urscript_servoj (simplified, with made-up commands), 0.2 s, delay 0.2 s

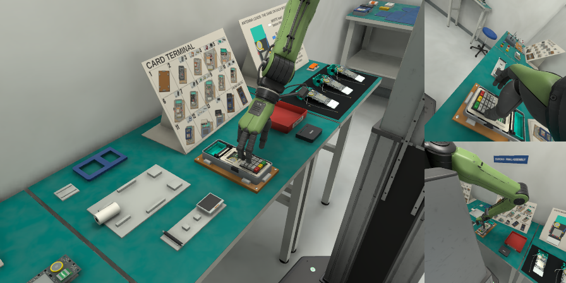R joints -55 43 109 -15 38, 190 -335 907, 2 -1 -100, 99 10 2, 62, tips 15 8 124, 24 85 125, 6 85 125, -10 40 66. Torso joints 922. Base. Camera 791 93 1443, -59 -57 -57, -70 71 0
servoj([-0.9606, 0.7584, 1.9108, -0.2650, 0.6685])
rq_move(90)
set_thumb([0.015, 0.008, 0.124])
set_index([0.024, 0.085, 0.125])
set_middle([0.006, 0.085, 0.125])
set_ring([-0.010, 0.040, 0.066])
set_torso([0.922])
set_base([0.000, 0.000, 0.0000])

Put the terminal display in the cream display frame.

servoj([-0.9598, 0.7923, 1.9226, -0.2774, 0.7024])
set_index([0.024, 0.086, 0.125])
set_ring([-0.010, 0.041, 0.066])
